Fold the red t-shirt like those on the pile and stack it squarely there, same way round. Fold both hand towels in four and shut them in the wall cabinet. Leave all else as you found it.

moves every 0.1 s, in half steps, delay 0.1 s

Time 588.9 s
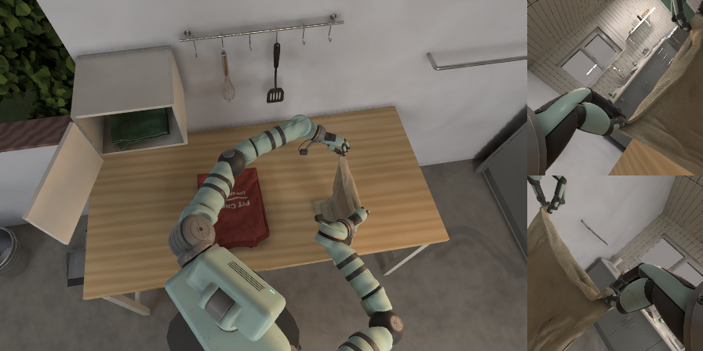C562 R583789365539588526574453548000t513535603i519545605m507544604e583764275 L573789429546588491413547516000t514463603i520455606m504457605e473756398

hold
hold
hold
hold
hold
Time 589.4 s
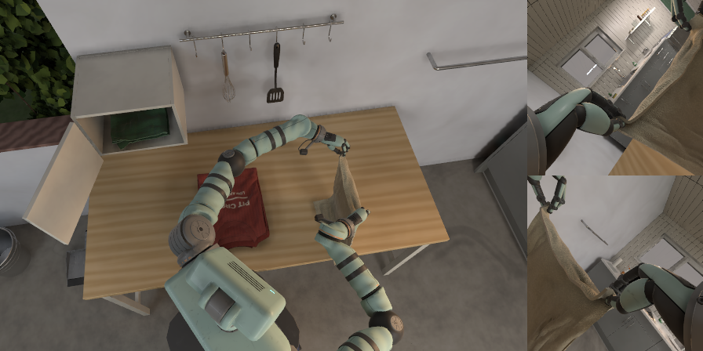C562 R583789365539588526574453548000t513535603i519545605m507544604e583764275 L573789429546588491413547516000t514463603i520455606m504457605e473756398

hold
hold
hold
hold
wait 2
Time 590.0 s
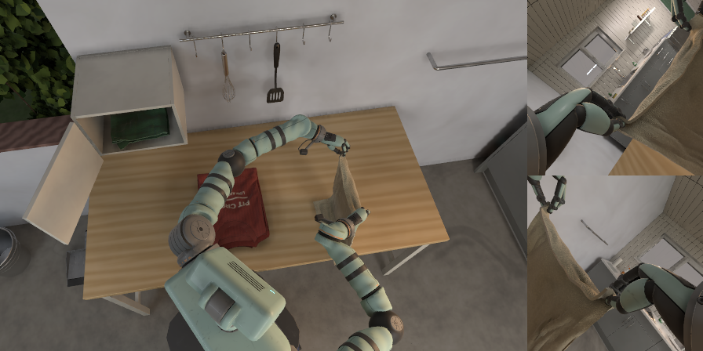C562 R583789365539588526574453548000t513535603i519545605m507544604e583764275 L573789429546588491413547516000t514463603i520455606m504457605e473756398

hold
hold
B502499500
B509495500
B521488501
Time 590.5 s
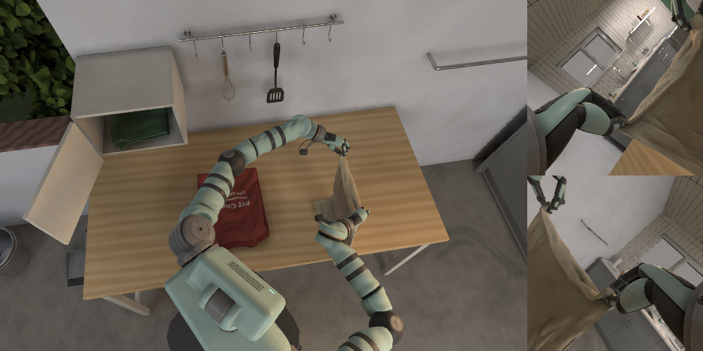C562 R583789365540588526573452548000t513535603i519545605m507544604e584764275 L573789429547588492413547516000t514463603i520455606m504457605e475756398

B533482502
B543477502
B548473502
B550472502
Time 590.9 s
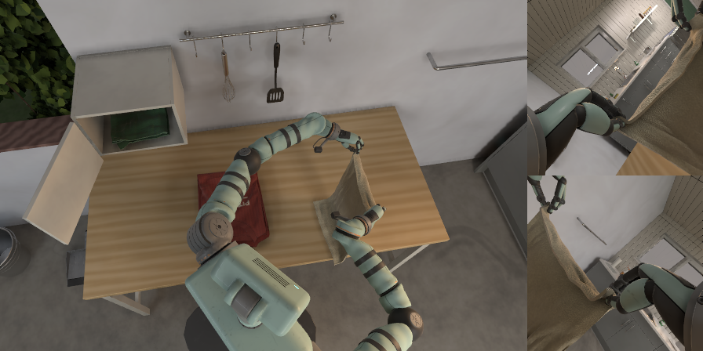C562 R604789369539588526573453549000t513535603i519545605m507544604e604764279 L593789433546588492413547516000t514463603i520455606m504457605e494756401

B548474502
B541478501
B531483501
B519490501
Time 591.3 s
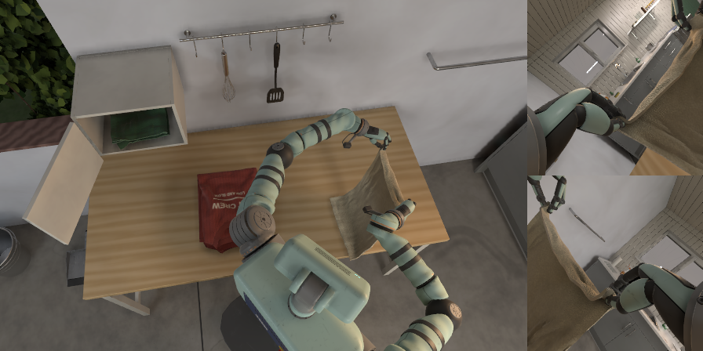C562 R624790374539588526573453549000t513535603i519545605m507544604e621764283 L613790437546589492413546516000t514463603i520455606m504457605e509756405

hold
hold
hold
hold
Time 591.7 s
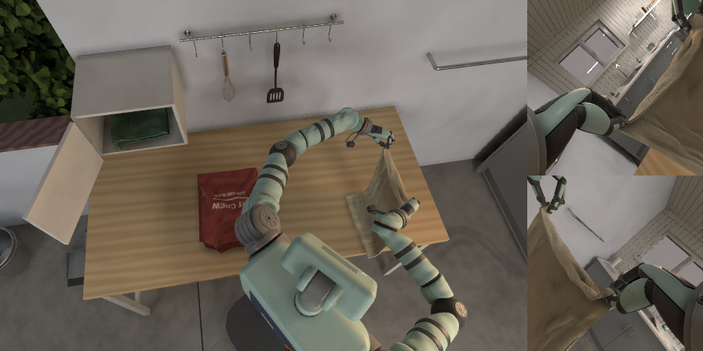C562 R625789374539588527573452549000t513535603i519545605m507544604e626764284 L614789438546588492413547516000t514463603i520455606m504457605e513756406

hold
hold
hold
hold
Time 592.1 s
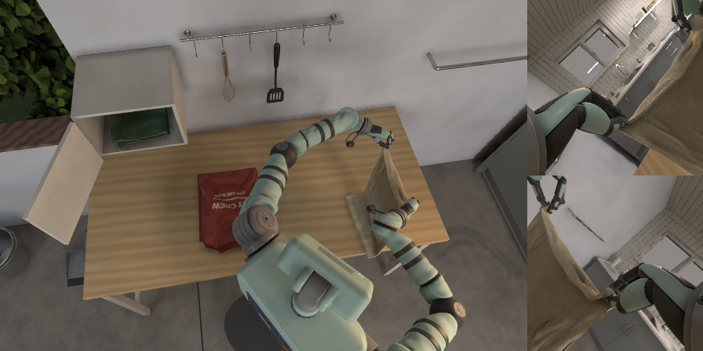C562 R626789374539588526573453549000t513535603i519545605m507544604e626764284 L615789438546588492413547515000t514463603i520455606m504457605e515756405

hold
hold
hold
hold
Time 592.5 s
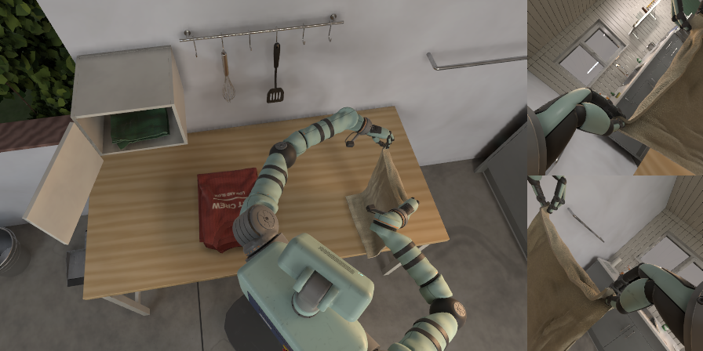C562 R625789374539588527573453549000t513535603i519545605m507544604e626764284 L614789438546588492413547515000t514463603i520455606m504457605e515756406

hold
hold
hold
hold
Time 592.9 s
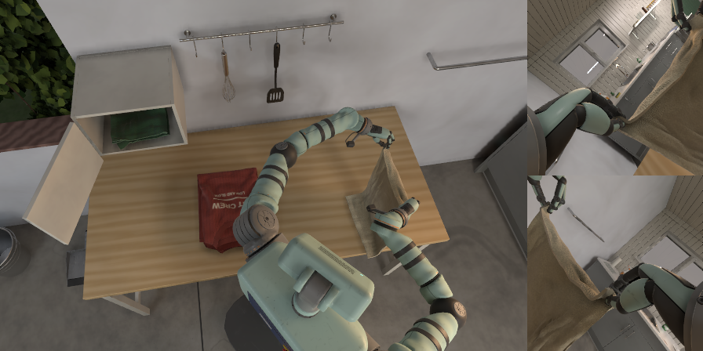C562 R626789374539588527573453549000t513535603i519545605m507544604e626764284 L615789438546588492413547515000t514463603i520455606m504457605e515756406

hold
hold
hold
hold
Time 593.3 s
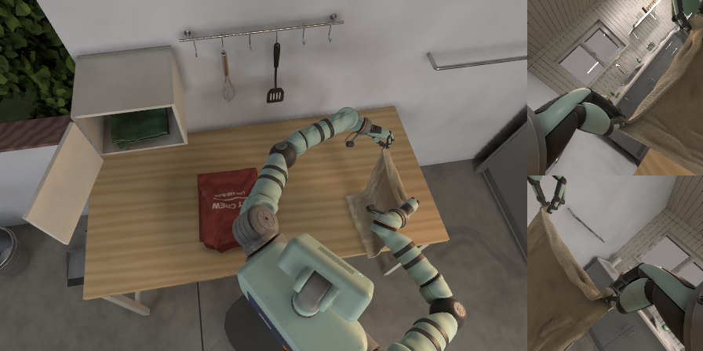C562 R625789374539588527573453549000t513535603i519545605m507544604e626764284 L614789438546588492413547515000t514463603i520455606m504457605e515756406

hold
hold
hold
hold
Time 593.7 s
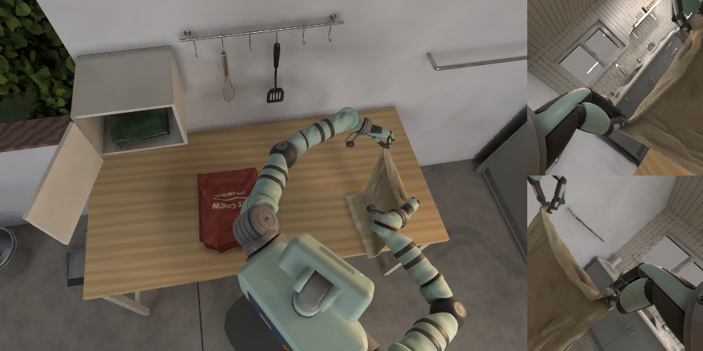C562 R626789374539588527573453549000t513535603i519545605m507544604e626764284 L615789438546588492413547515000t514463603i520455606m504457605e515756406

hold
L499496496
hold
hold
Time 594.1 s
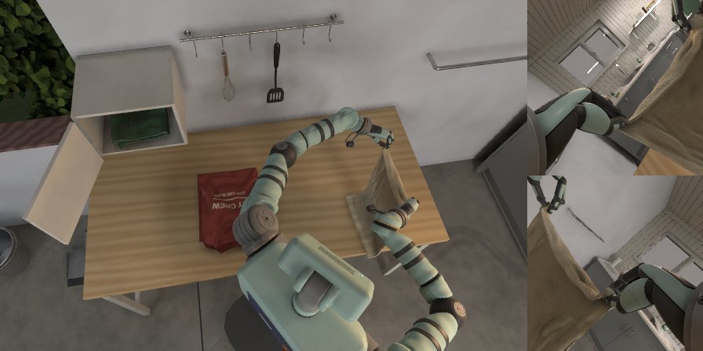C562 R625789374539588527573453549000t513535603i519545605m507544604e626764284 L614789438546588492413547515000t514463603i520455606m504457605e515756406

hold
hold
hold
hold
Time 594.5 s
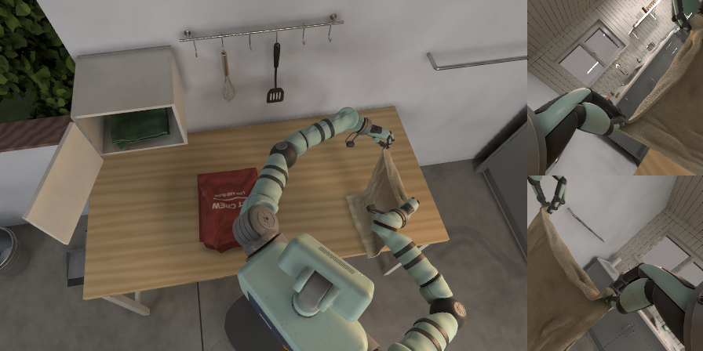C562 R626789374539588527573453549000t513535603i519545605m507544604e626764284 L615789438546588492413547515000t514463603i520455606m504457605e515756406

hold
hold
hold
hold
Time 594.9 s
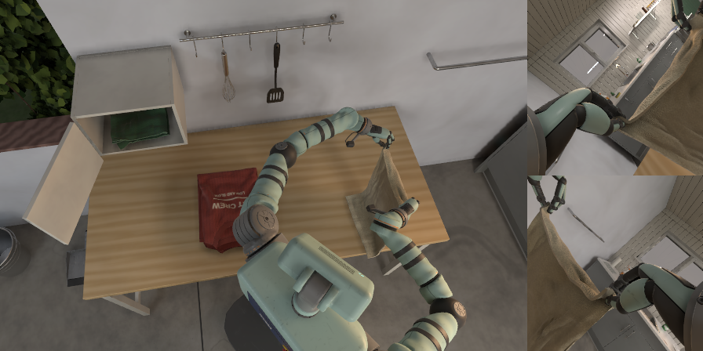C562 R625789374539588527573453549000t513535603i519545605m507544604e626764284 L615789438546588492413547515000t514463603i520455606m504457605e515756406

hold
hold
hold
hold
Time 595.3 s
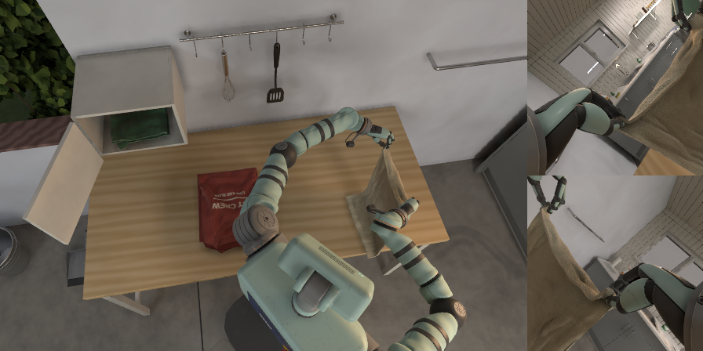C562 R625789374539588527573453549000t513535603i519545605m507544604e626764284 L615789438546588492413547515000t514463603i520455606m504457605e515756406

hold
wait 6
L499494496
Re501506502 Le503506500
R499494496e502510503 Le502510503
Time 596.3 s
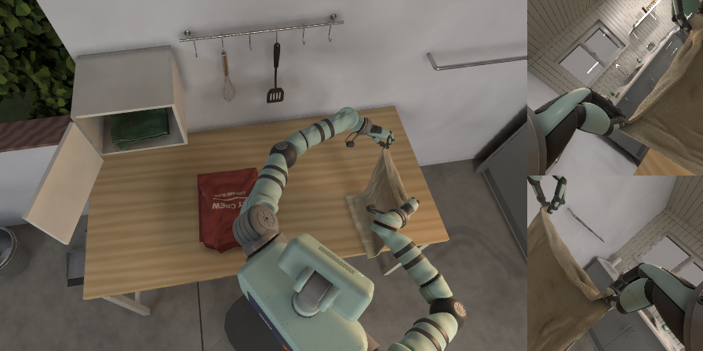C562 R625789374539588527573453549000t513535603i519545605m507544604e626764284 L615789438546588492413547515000t514463603i520455606m504457605e515756406

Re503516505 Le501512504
Re503516505 L499492496e499510506
Re503518505 Le499514506
Re505520507 Le499516506
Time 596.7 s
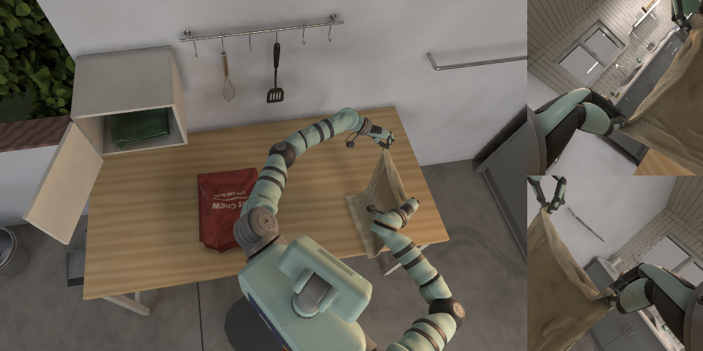C562 R625789374539588527573453549000t513535603i519545605m507544604e627768285 L615789438546588492413547515000t514463603i520455606m504457605e514759407

R500494497e505524507 L499492496e500518507
Re504526509 Le500518507
Re504526509 Le500518507
Re504526509 Le500518507
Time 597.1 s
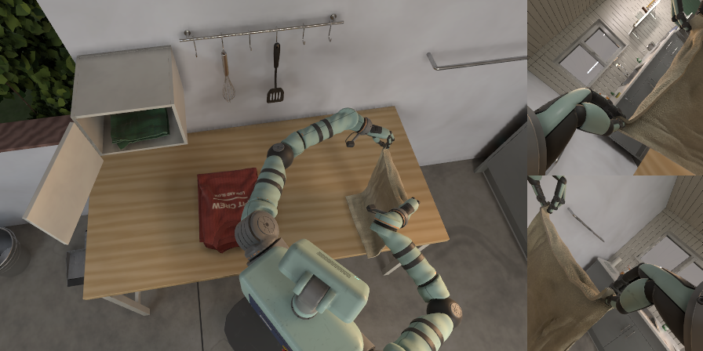C562 R626789374539588527573453549000t513535603i519545605m507544604e628774286 L615789438546588492413547515000t514463603i520455606m504457605e513763409

Re504528509 Le500518507
Re504528512 Le500520507
Re504528512 Le501522509
Re505530514 Le503522508
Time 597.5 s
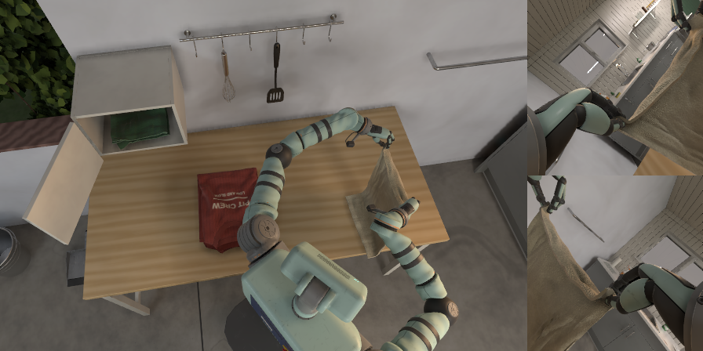C562 R626789374539588527573453549000t513535603i519545605m507544604e629779288 L615789438546588492413547515000t514463603i520455606m504457605e512766410

Re503530515 Le503522508
Re503530515 Le503520508
Re503528515 Le503520508
Re504528517 Le503522508
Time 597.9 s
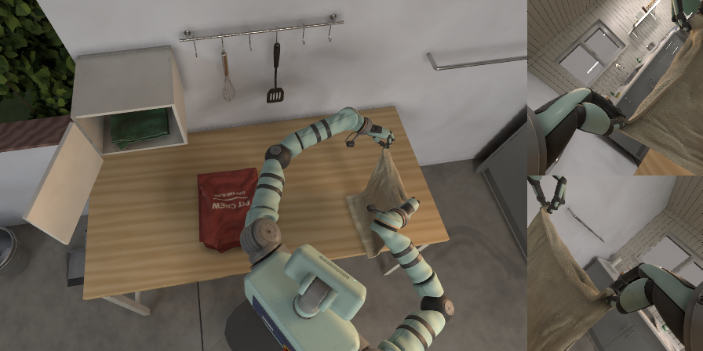C562 R626789374539588527573453549000t513535603i519545605m507544604e630787292 L615789438546588492413547515000t514463603i520455606m504457605e511772413

R499498496e503530518 L499496496e503522508
Re501526516 L499498496e505520507
Re501518512 Le505514504
Re501514509 Le507512503
